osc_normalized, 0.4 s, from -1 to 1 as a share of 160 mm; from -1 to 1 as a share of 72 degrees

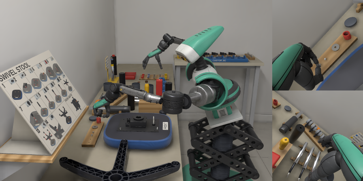R 426 -265 283, 0 0 -100, 100 0 0, 96, tips 15 -12 123, 21 106 124, 4 106 125, -13 107 122, -28 104 102. L 687 234 116, 1 0 -100, -97 24 -1, 1, tips 17 -34 106, 19 -57 107, 6 -44 70, -10 -41 62, -21 -39 56. Base. Camera 339 1682 777, 10 -94 -32, -99 -10 -2

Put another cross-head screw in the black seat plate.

[0.000, 0.000, 0.000, 0.000, 0.000, 0.000, -1.00, 0.000, 0.000, 0.000, 0.000, 0.000, 0.000, 0.000, 0.000, 0.000, 0.000, 0.000, 0.000, 0.000, 0.000, 0.000, -0.338, -0.344, 0.043, -0.003, 0.007, 0.202, 0.99, 0.000, 0.000, 0.000, 0.000, 0.000, 0.000, 0.000, 0.000, 0.000, 0.000, 0.000, 0.000, 0.000, 0.000, 0.000, 0.000, 0.000, 0.000]
